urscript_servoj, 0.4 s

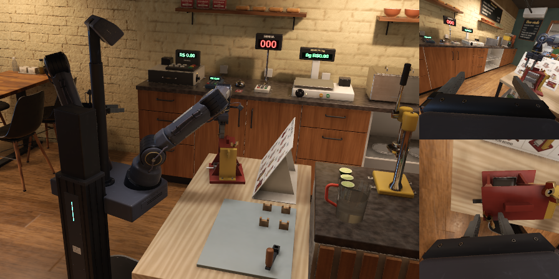R joints 50 32 64 88 132 -85 76, 468 -326 184, 0 1 -100, -84 -55 0, 40. L joints 47 -17 -2 150 84 73 38, 327 203 266, 82 -57 -7, -56 -82 11, 110. Torso joints 482. Base. Camera -1231 -1151 886, 83 43 -36, 47 -88 3
servoj([0.8797, 0.5555, 1.1234, 1.5341, 2.3049, -1.4803, 1.3268]) # right
rq_move(162) # right
servoj([0.8184, -0.2956, -0.0418, 2.6198, 1.4652, 1.2740, 0.6706]) # left
rq_move(0) # left
set_torso([0.482])
set_base([0.000, 0.000, 0.0000])

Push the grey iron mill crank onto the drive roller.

servoj([0.9305, 0.4403, 1.1544, 1.4973, 2.3790, -1.5388, 1.3226]) # right
servoj([0.8187, -0.2966, -0.0424, 2.6203, 1.4644, 1.2746, 0.6709]) # left
set_base([0.000, 0.000, -0.0003])
